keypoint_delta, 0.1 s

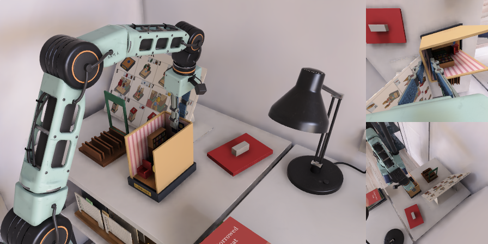R -32 638 943, -12 99 10, -63 0 -78, 22. Base. Camera 817, -2 57 82, 100 3 0

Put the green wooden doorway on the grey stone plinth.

R500486500 B500500500
